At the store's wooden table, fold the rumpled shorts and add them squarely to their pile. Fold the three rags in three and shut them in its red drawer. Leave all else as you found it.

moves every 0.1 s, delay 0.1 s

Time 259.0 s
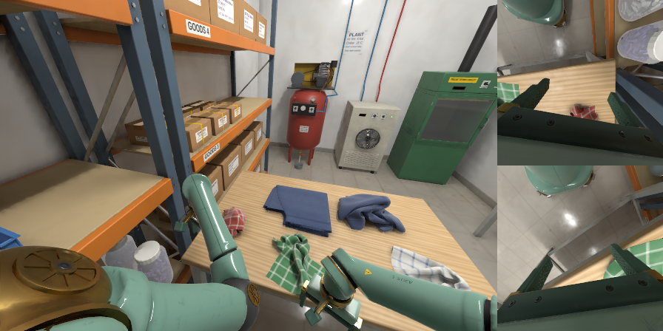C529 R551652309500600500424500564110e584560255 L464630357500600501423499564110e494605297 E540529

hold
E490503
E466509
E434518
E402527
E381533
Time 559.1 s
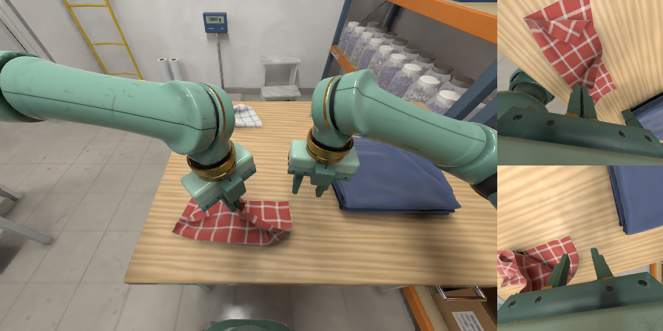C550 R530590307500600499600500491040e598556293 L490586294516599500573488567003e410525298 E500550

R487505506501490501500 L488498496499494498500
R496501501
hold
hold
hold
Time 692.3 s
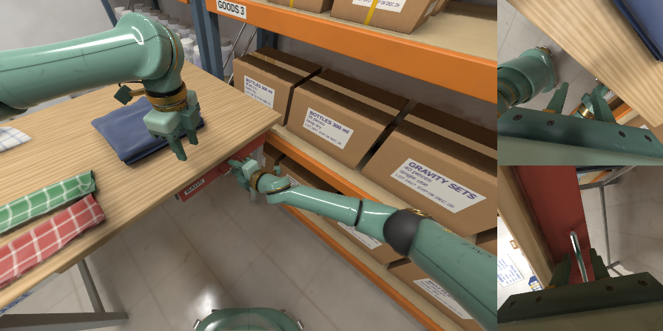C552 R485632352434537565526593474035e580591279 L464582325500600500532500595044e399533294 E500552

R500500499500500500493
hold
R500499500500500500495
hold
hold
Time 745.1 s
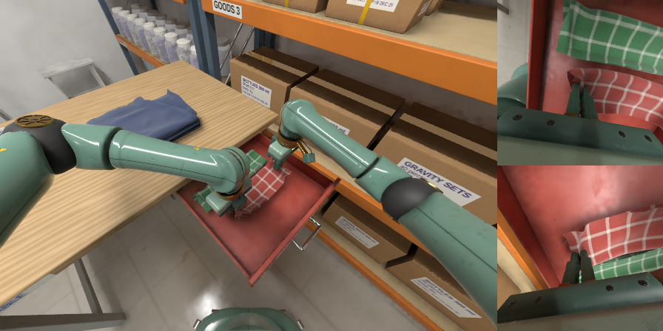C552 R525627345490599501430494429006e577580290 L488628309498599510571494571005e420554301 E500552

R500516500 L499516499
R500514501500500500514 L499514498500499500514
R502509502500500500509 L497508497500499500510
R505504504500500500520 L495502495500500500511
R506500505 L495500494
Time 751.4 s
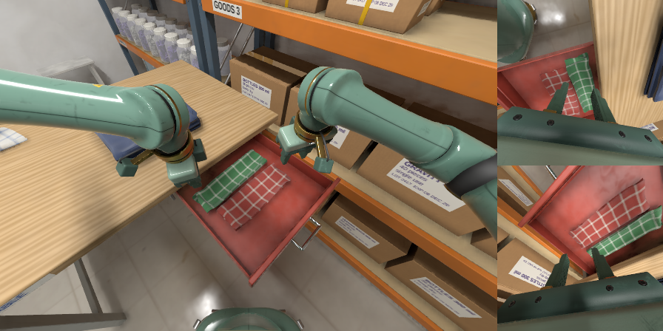C552 R529592328497597525406505468043e596561292 L467592315500597523468478592043e397525292 E500552

R500491492502502499503e501493502 L488491508503484496503
R500491492502503500500e501493501 L488491508503485496500
R500491492502503500500e501490502 L489491508503485496500
R500491491502503499500e500489503 L489491508503484496500
R500491492502503499500 L489491507503485496500
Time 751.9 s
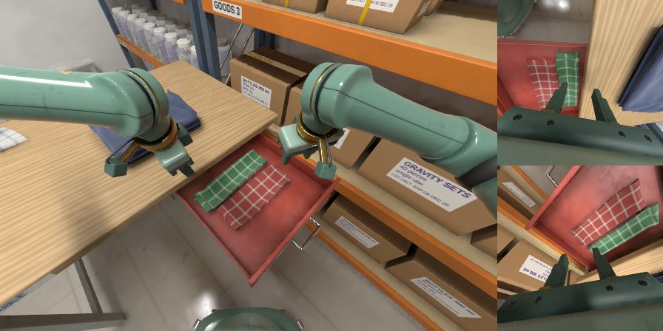C552 R529587323499596530404508473046e597555294 L460587320500596529438478575046e390522286 E500552

R500494495 L493494505502491498500
L498498501
L501499500500500500500
hold
L500500499
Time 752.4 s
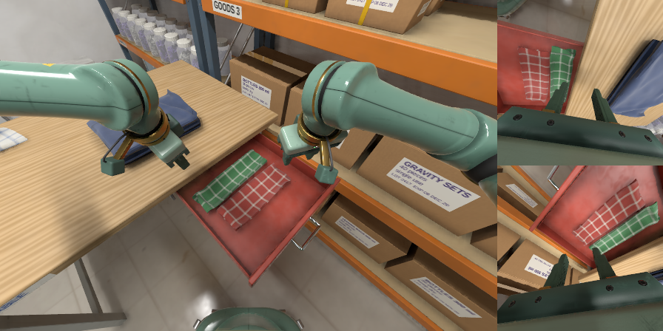C552 R529585322500595531403508475046e598553294 L458585322500595531429478567046e389521285 E500552

hold
B501501501
B502503506
B504507512
B507511518
B510515524
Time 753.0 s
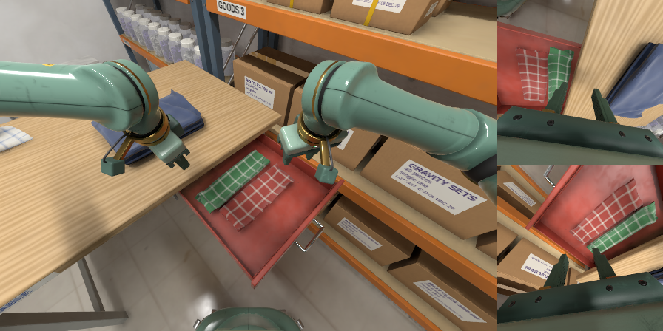C552 R529585322500595531403508475046e597553294 L458585322500595531429478567046e389521285 E500552

B512518530
B514521536
B516524541
B517527545
B518530548
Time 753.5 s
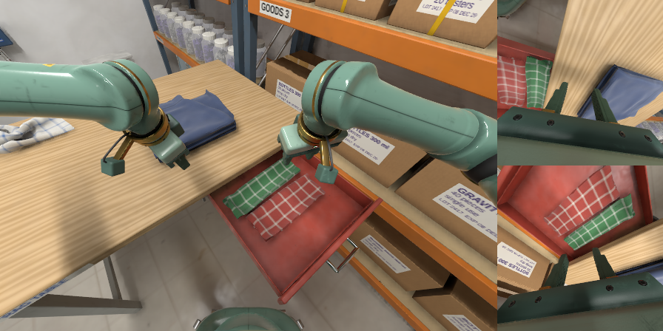C552 R529585322500595531403508475046e597553294 L458585322500595531429478567046e389521285 E500552

L499499499 B520532551
B521533554
B521534557
B522535558
B522536558
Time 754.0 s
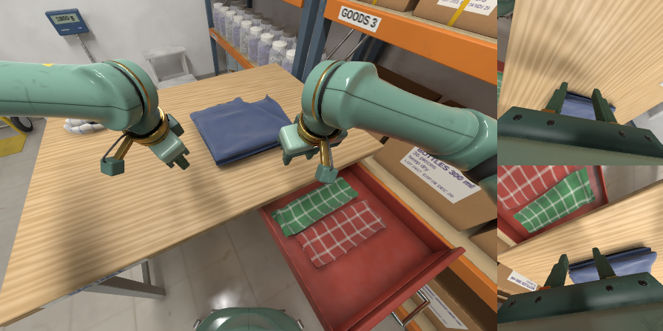C552 R529585322500595531403508475046e597553294 L458585322500595531429478567046e389521285 E500552

B522536558
B521534557
B521533555
B520532552
B519531550
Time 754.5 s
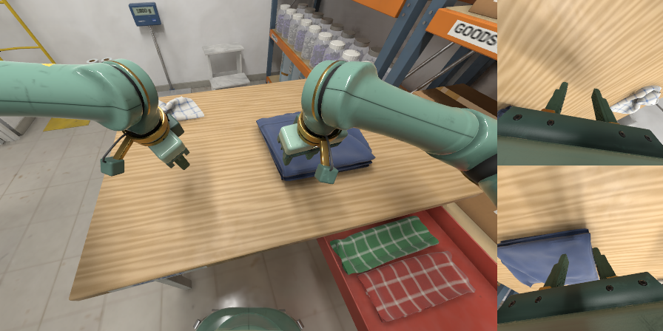C552 R529585322500595531403508475046e594553297 L458585322500595531429478567046e386521284 E500552

B518528546
B516525542
B514523537
B512519531
B510516526
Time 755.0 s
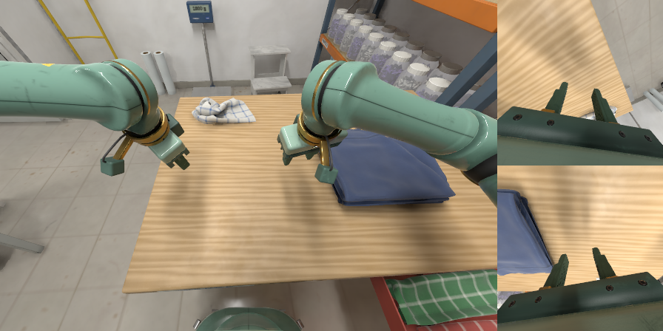C552 R529585322500595531403509475046e598553294 L458585322500595531429478567046e389521285 E500552

B508512521
B506508514
B503505508
hold
hold
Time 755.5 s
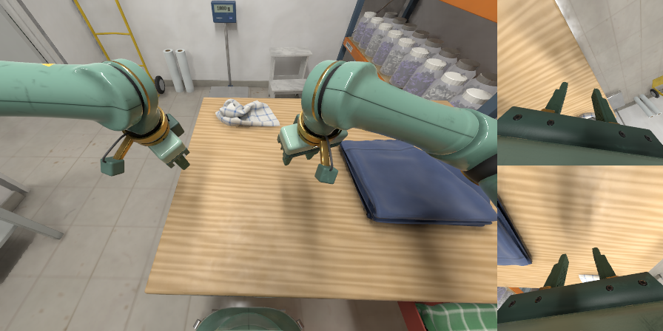C552 R529585322501595531403509475046e598553294 L458585322500595531429478567046e389521285 E500552

hold
hold
hold
hold
R502501515501493498500 L500501519502502501500
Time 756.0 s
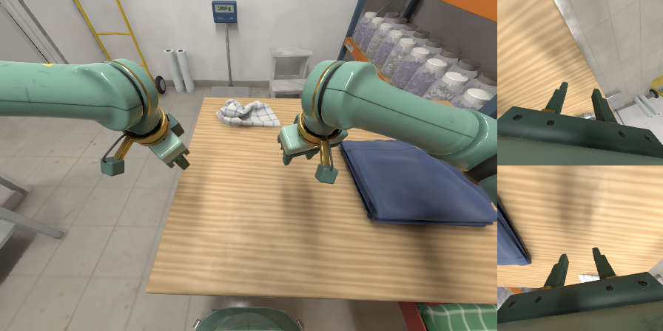C552 R529585322500595531403508475046e598553294 L458585322500595531429478567046e389521285 E500552

R503503530502487495500 L500502538503505502500
R504505536502485494500 L501503546504506502500
R503504536503484494500e488521499 L501502546504506502500
R503503535503484494500e486521499 L501502544505506502500
R504504535503484495500e485518500 L501502544505506501500
